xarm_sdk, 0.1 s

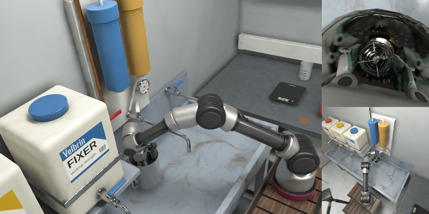R 888 180 874, -4 -18 -98, -50 85 -14, 80. Camera 116 921 1975, 53 -62 -58, -80 -59 -10
arm.set_servo_cartesian([888.1, 179.9, 873.5, -172.1, -7.2, -150.4])
arm.set_gripper_position(606)

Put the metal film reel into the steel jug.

arm.set_servo_cartesian([887.9, 180.2, 850.7, -172.1, -7.1, -150.4])
arm.set_gripper_position(534)
